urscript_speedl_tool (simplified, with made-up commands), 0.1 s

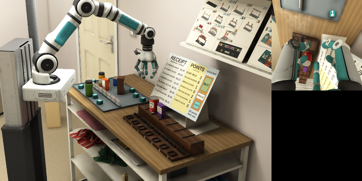R 68 764 2233, 0 100 -3, 98 0 -22, 59, tips 0 -37 146, 35 -11 146, 22 30 146, -22 30 146, -35 -11 146. Base. Camera 1003, 0 36 93, 100 0 0

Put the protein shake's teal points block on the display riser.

speedl(in_tool([0.269, -0.081, 0.068, 0.01, 0.00, -1.50]), a=5)
rq_move(160)
set_thumb([0.000, 0.000, 0.000])
set_index([0.000, 0.000, 0.000])
set_middle([0.000, 0.000, 0.000])
set_ring([0.000, 0.000, 0.000])
set_little([0.000, 0.000, 0.000])
set_base([0.000, 0.000, 0.00])
